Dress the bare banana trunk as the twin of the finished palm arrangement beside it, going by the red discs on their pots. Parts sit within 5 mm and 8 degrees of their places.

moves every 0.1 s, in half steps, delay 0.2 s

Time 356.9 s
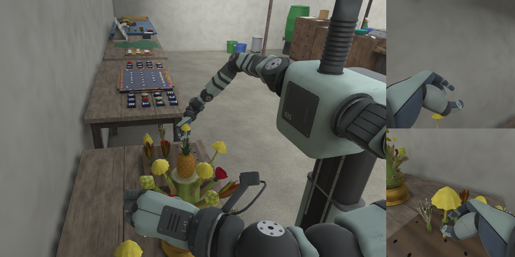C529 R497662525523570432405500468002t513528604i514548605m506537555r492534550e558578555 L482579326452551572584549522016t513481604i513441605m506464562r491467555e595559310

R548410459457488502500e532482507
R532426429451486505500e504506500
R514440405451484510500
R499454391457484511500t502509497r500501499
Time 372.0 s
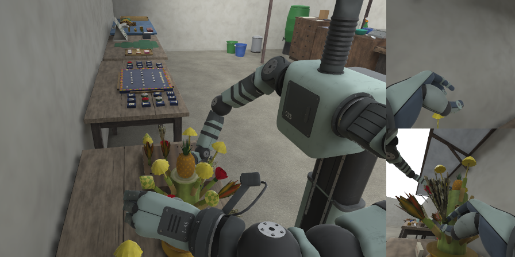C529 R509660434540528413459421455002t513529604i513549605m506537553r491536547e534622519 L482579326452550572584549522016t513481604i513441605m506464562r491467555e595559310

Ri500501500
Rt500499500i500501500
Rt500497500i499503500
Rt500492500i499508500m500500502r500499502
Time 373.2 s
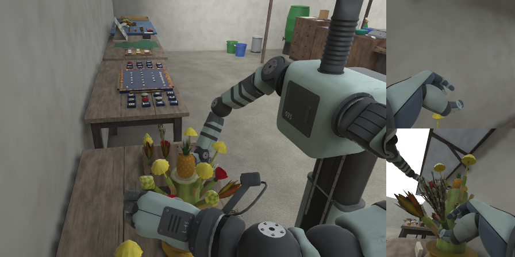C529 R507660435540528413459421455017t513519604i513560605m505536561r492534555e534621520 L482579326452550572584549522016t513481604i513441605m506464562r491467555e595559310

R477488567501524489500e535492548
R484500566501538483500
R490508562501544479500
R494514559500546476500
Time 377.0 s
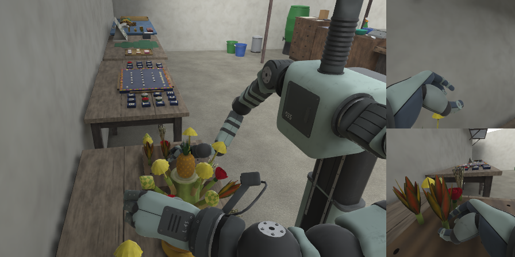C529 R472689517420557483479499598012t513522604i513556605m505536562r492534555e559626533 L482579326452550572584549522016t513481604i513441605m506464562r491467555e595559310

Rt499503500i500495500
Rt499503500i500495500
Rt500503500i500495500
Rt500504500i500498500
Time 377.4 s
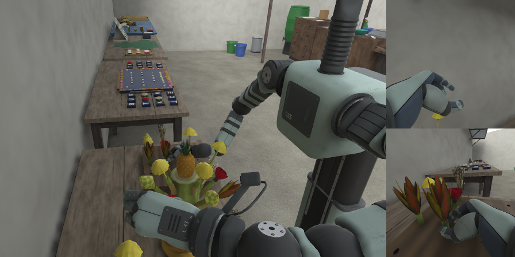C529 R472689517420557483479499598006t512525604i513551605m505536562r492534555e559626533 L482579326452551572584549522016t513481604i513441605m506464562r491467555e595559310

Rt501503499i501496498
Rt501507498i502492497m500500498r500500498
Rt501509497i502490496m500500497
R502496501r500500497
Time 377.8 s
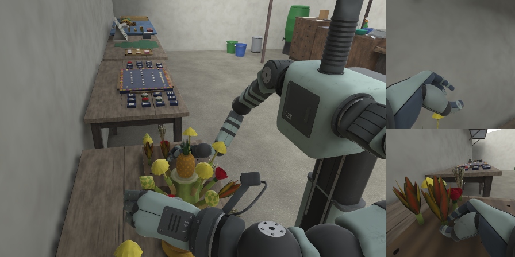C529 R472689517420557483479499598004t513526604i513549605m505536562r492534555e559626533 L482579326452551572584549522016t513481604i513441605m506464562r491467555e595559310

R502482501m500500497
R502464501t501509497m500500497r500500498
R501446498499496502500r500500498e484462528
R501438494496492505500
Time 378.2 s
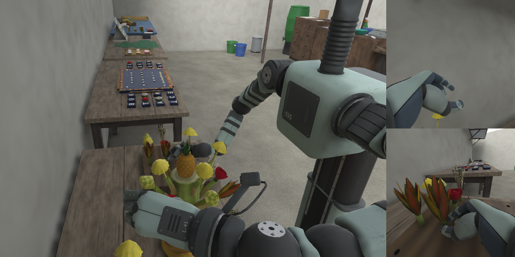C529 R472686517420557483479499598003t513527604i514548605m505537559r492534552e558624535 L482579326452551572584549522016t513481604i513441605m506464562r491467555e595559310

R501448479488484516500m500500497r500500498
R501468461481472526500
R497484450477466529500t501508498r500501498
R492492447476462526500m500500498r500501498
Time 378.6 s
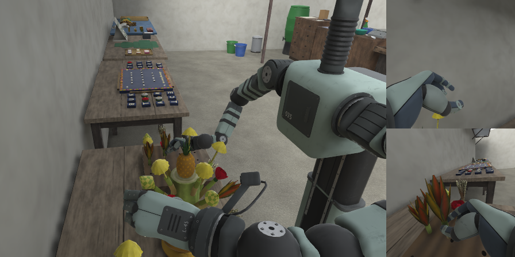C529 R472675513417549472469503595002t513528604i514548605m505537556r492534550e557617541 L482579326452551572584549522016t513481604i513441605m506464562r491467555e595559310

R487500443474460521500
R484502441474458517500
R482506440475456510500m500501499r500501499
R480508440475456506500e486510487
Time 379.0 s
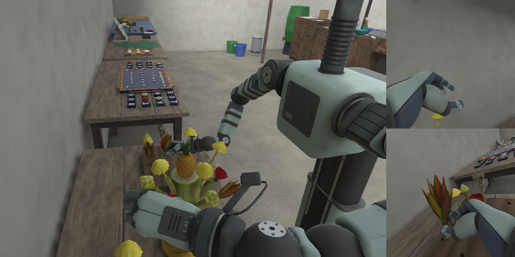C529 R470673500423527442442512581002t513528604i514548605m505537554r492535548e556618540 L482579326452551572584549522016t513481604i513441605m506464562r491467555e595559310

R477508436475454501500e481514480
R475506432477454498500
R471506431480454495500
R471506426484452492500
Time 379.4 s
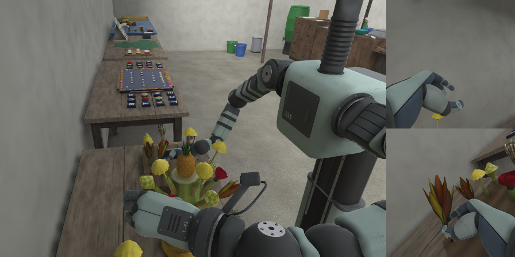C529 R465675483451509414417523550002t513528604i514548605m505538553r492536547e552620536 L482579326452551572584549522016t513481604i513441605m506464562r491467555e595559310

R471502422488452488500
R472500420490452484500
R473496416495452482500
R473492412499454479500
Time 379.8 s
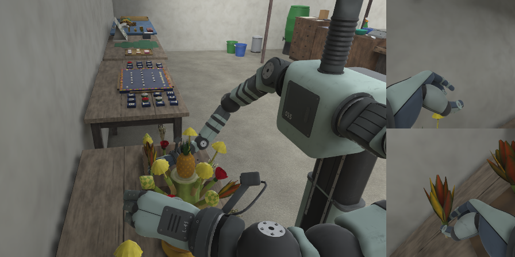C529 R460676468480503402408533520002t513528604i514548605m505538553r492536547e541622526 L482579326452551572584549522016t513481604i513441605m506464562r491467555e595559310

R476484407505456476500
R479478399512456475500
R485468397518458475500
R489460397525462476500
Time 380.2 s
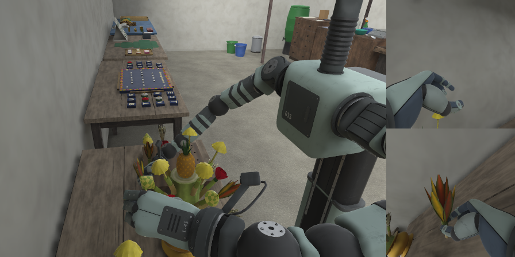C529 R455674449515503401414549489002t513528604i514548605m505538553r492536547e524616511 L482579326452551572584549522016t513481604i513441605m506464562r491467555e595559310

R499450400533470478500
R506444403538474480500
R514444414538478485500
R516442424536484489500
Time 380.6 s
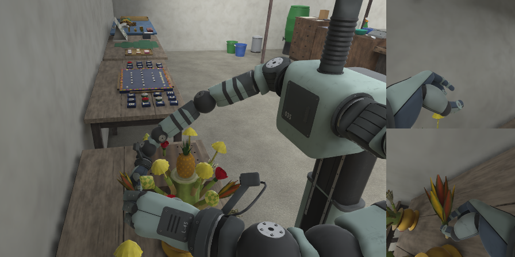C529 R454666426541516410429567479002t513528604i514548605m505538553r492536547e511602494 L482579325452550572584549522016t513481604i513441605m506464562r491467555e595559310

R520450439533488491500
R524456449529492494500
R526466464524492496500
R525478476519494498500e500478458
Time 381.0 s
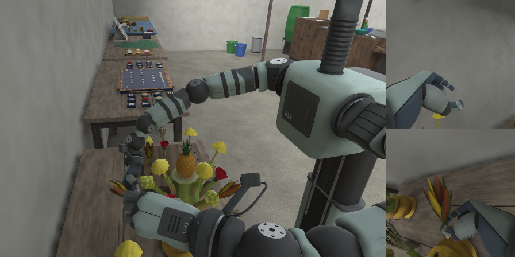C529 R458656411553534422437577491002t513528604i514548605m505538553r492536547e506587481 L482579325452550572584549522016t513481604i513441605m506464562r491467555e596559310

R516490490509496500500
hold
R503496504
hold
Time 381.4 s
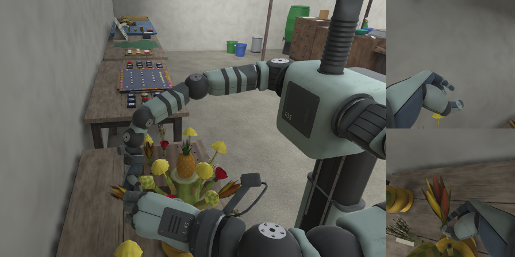C529 R462652406556542429438578497002t513528604i514548605m505538553r492536547e506584477 L482579325452550572584549522016t513481604i513441605m506464562r491467555e596559310

R505498503501500498500
R512504503501500494500
R517510506501500489500
R519512507502500490500
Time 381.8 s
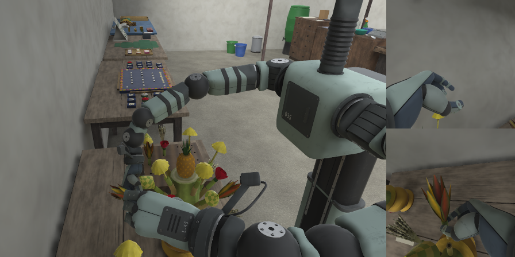C529 R462652406557541429439579497002t513528604i514548605m505538553r492536547e506584476 L482579326452550572584549522016t513481604i513441605m506464562r491467555e596559310

R516508508
R514506507
R514506507
R513504504
